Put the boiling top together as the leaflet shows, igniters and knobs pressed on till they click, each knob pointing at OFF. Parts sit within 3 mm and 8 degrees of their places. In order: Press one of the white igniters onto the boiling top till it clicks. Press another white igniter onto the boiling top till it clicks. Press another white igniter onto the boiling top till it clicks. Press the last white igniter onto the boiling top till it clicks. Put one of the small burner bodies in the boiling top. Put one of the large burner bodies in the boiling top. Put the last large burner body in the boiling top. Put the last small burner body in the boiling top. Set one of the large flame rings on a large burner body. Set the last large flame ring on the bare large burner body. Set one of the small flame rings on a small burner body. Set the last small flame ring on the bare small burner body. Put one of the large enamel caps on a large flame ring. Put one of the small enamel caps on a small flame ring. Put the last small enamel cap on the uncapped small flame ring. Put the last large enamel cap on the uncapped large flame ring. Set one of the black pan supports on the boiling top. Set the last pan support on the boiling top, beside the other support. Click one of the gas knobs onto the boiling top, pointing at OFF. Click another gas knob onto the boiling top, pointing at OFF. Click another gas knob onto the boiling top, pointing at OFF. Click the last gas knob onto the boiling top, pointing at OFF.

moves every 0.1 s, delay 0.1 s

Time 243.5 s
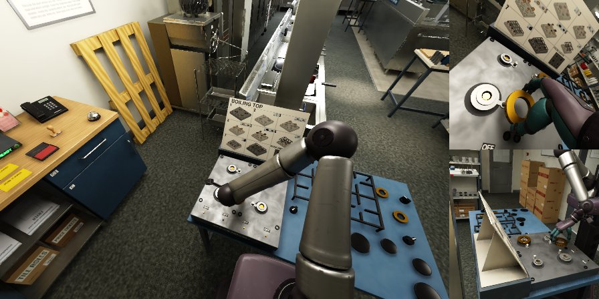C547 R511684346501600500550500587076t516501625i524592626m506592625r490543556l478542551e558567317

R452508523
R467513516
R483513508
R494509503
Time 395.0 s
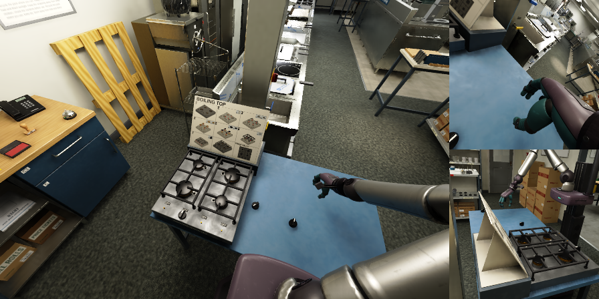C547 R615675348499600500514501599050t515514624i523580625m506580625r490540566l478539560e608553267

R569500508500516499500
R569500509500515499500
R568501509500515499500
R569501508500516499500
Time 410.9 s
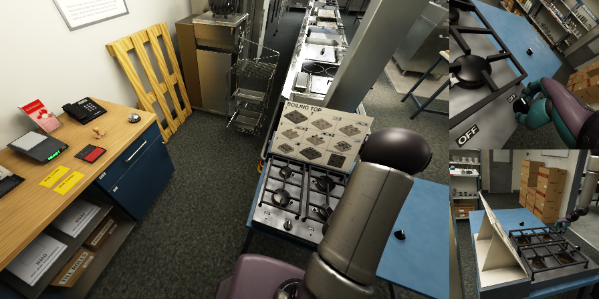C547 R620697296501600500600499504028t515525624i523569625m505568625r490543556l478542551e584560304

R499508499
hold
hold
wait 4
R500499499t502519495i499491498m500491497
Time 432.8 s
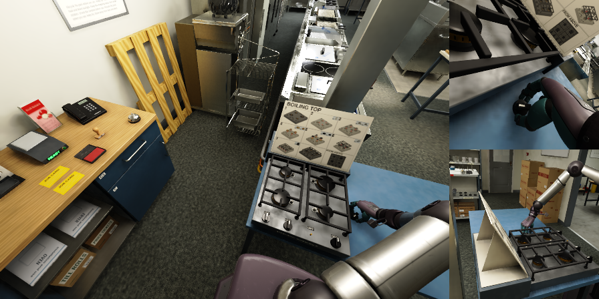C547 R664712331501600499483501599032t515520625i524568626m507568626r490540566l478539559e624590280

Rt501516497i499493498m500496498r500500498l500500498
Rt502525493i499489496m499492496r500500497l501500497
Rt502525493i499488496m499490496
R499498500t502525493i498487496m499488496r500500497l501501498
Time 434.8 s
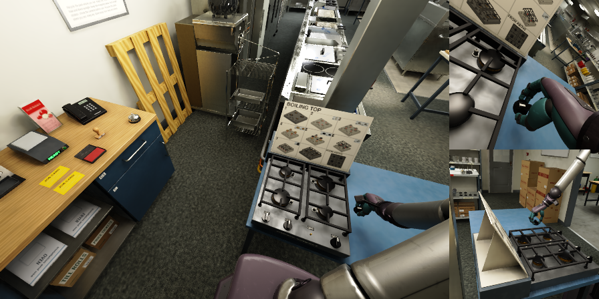C547 R649682326499600500554501584029t515524624i524566625m506568625r490543556l478541551e605553272

R477494491500522499500e450486549
R476494490500523499500e447490548
R476496490500524500500e447494545
R476497490500524500500e447498542
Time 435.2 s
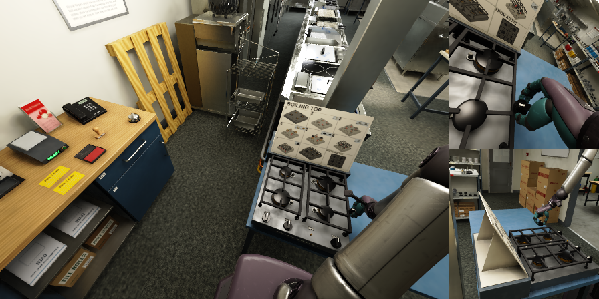C547 R641680323500600500574500568029t515524624i524566625m506568625r490543556l478541551e588549288

R475499489500524500500e448501539
R475499489500524499500e447504536
R475500489499524499500
R475500490499524500500
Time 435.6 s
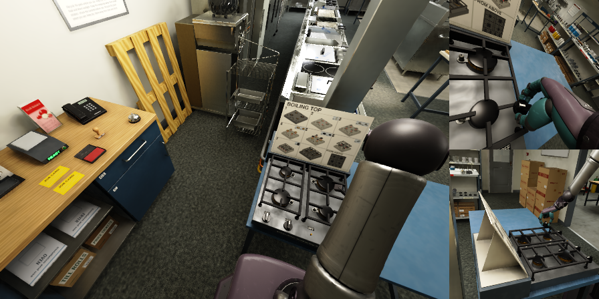C547 R633680319500600500590500544029t515524624i524566625m506568625r490543556l478541551e571549299

R475500490499524500500
R475499490500524500500
R475499490500524499500
R475499489500524500500
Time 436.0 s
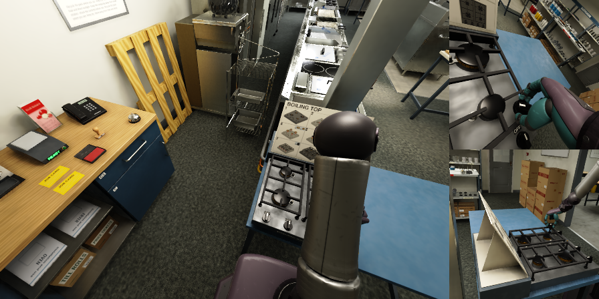C547 R625680316500600500598500518029t515524624i524566625m506568625r490543556l478541551e552553307

R475500490500524500500
R475500490500524500500
R475500490500524500500
R475500489500524500500
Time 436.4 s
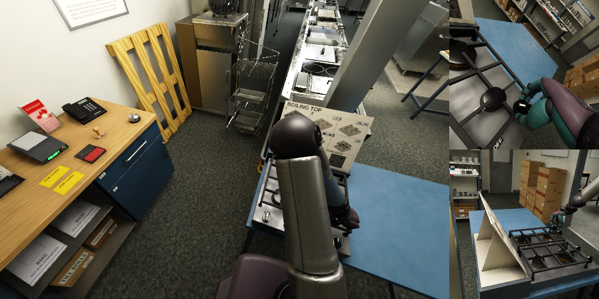C547 R616680313500600500599500490029t515524624i524566625m506568625r490543556l478541551e532561312

R475499489500523500500
R476499489499523500500
R476500490499523500500
R475501490499524500500
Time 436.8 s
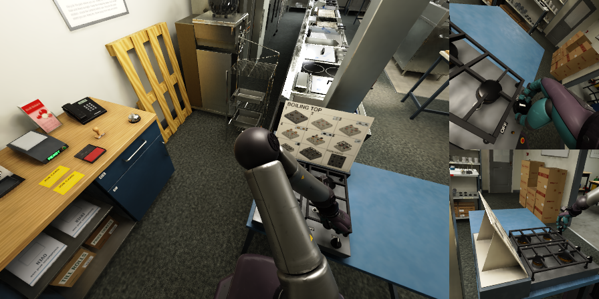C547 R608680310500600500593500463029t515524624i524566625m506568625r490543556l478541551e515569312

R474506489500523500500
R473515488500522500500
R475525488500519500500
R483529492500513500500
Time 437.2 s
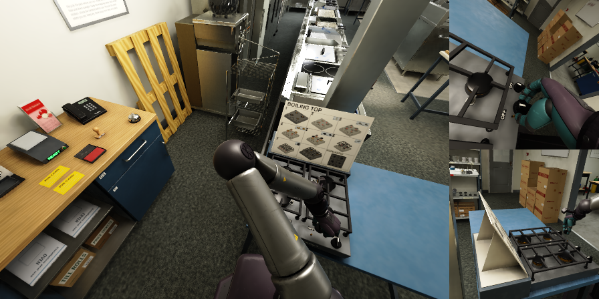C547 R599684306501600500580500440029t515524624i524566625m506568625r490543556l478541551e506578311

R492527495
R498517497
hold
R500502499500500501500
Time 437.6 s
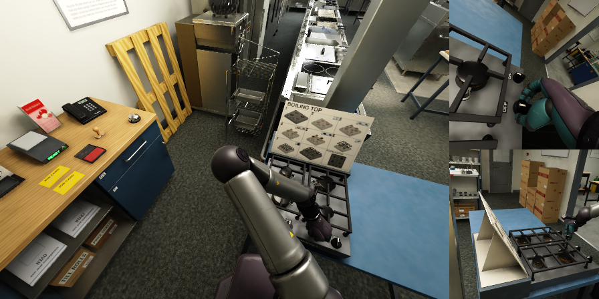C547 R597691305501600500577499436029t515524624i524566625m506568625r490543556l478541551e505584313

hold
hold
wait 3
R502500498
hold
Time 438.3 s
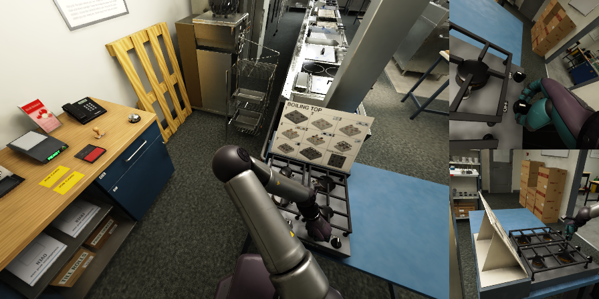C547 R597691305500600500577500436029t515524624i524566625m506568625r490543556l478541551e506584314

hold
hold
R503502498500501500500
R505505498500502500500
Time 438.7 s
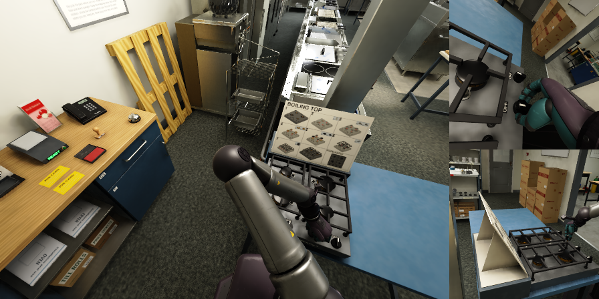C547 R597691305500600500576500435029t515524624i524566625m506568625r490543556l478541551e506584314

R504506498
hold
hold
hold
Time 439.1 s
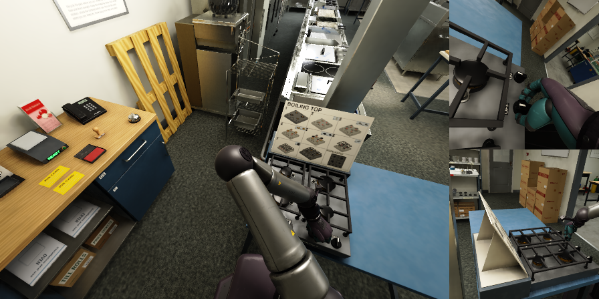C547 R598693305500600500575500434029t515524624i524566625m506568625r490543556l478541551e507585315

R501499499
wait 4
R500500499
hold
R499502500
R500504499
R500505499
R501506499
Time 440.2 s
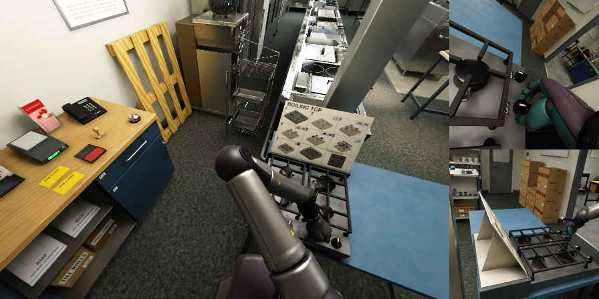C547 R598694305500600500575500434029t515524624i524566625m506568625r490543556l478541551e507586315

R501506499
R501506499
R501504499
hold
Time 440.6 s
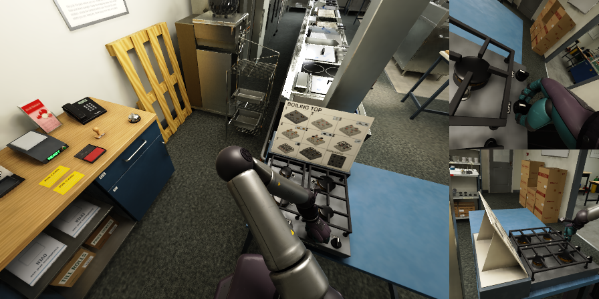C547 R598696305500600500575500434029t514523624i524566625m506568625r490543556l478541551e508587316

R500501499
hold
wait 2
Rt503529491i498485496m500487495
R501502499t504535487i497482494m500484493
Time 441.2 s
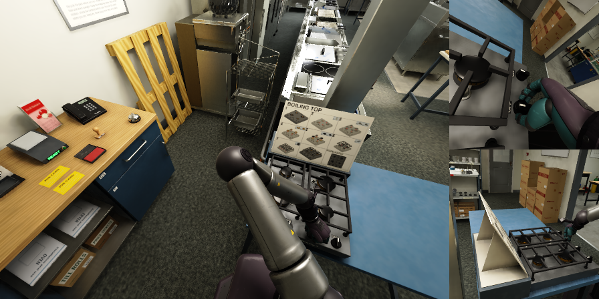C547 R598696305500600500575500434028t514524624i524566625m506568625r490543556l478541551e508588316

R501505499t504536486m499483493
R501508499t504537486i497481494m499482493
R500509498
R500509498
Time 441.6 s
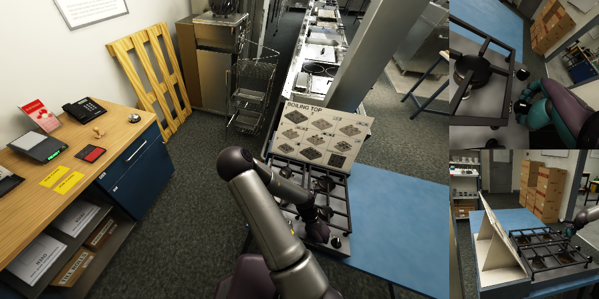C547 R598697305500600500575500434028t514524624i524565625m505567625r490543556l478541551e509588317

hold
R500507499
hold
hold
R499508499
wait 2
R500499499t502519495i499490497m500491497
Rt500499500i500499500m500499500
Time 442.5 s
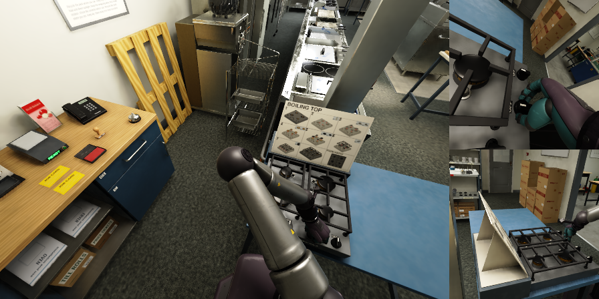C547 R598697305500600500575500434027t514524624i524565625m506567625r490543556l478541551e509588317

R500499499t500498500i500502500m500502500
R500498499t500496500i499504500m500504500
R499492499t500492500i500512500m500510500r500499502l500499501
R500482499t501483500i500523499m500520500r500497503l501497503
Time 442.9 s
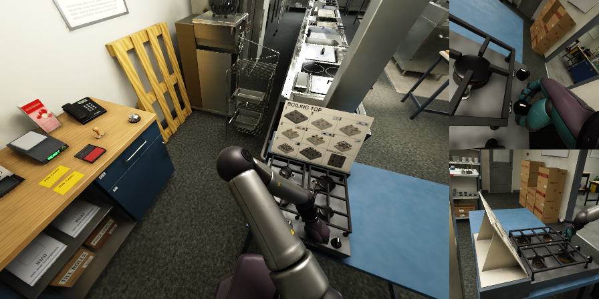C547 R598697305500600500575500434035t514520624i524569625m506571625r490543556l478541551e508587316

R499467499t501487500i500517500m500514500r500498506l501498505
R498455500t501493500i499508500m501507500r500499504
R493446501r500500503l500500502
R487444503i500499500r500500502l500500502
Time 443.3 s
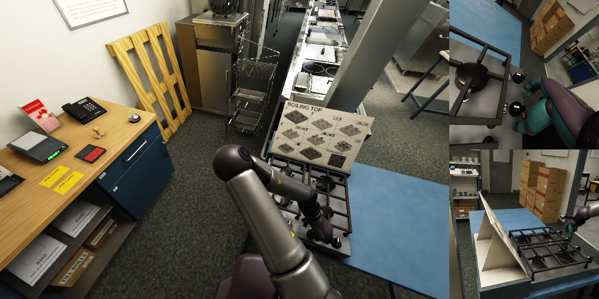C547 R597686305500600500575500434066t515506624i524588626m506587625r490540562l479539556e504578310

R478449507r500500502
R470458510r500500502
R468473511r500500502l501500502
R473485510r500500502
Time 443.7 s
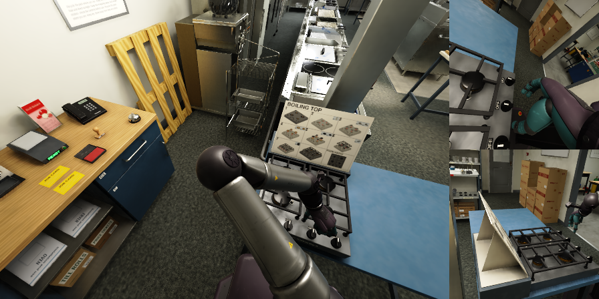C547 R589669308500600500575500434066t515506624i524587625m507587625r490540564l478539557e495570298

R483495506
Rl500500501
hold
hold
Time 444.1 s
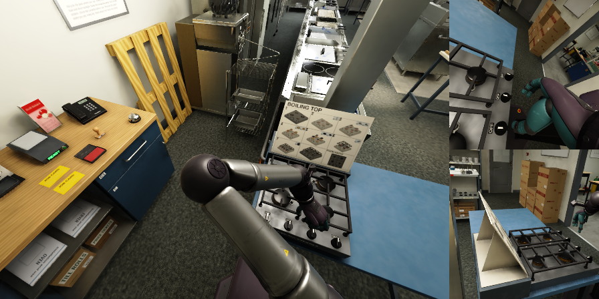C547 R584667310500600500575500434066t515506624i524587625m507587625r490540566l479539559e492570295

hold
hold
hold
hold
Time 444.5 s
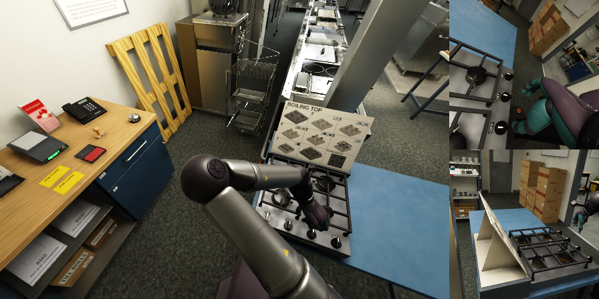C547 R583667310500600500575500434066t515506624i524587625m507587625r490540566l479539559e492570295

hold
hold
hold
hold
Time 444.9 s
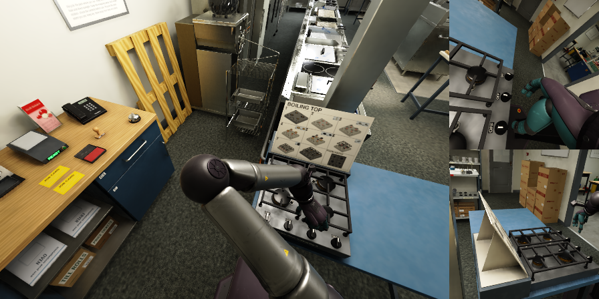C547 R583667310500600500575500434066t515506624i524587625m507587625r490540566l479539559e492570295

done
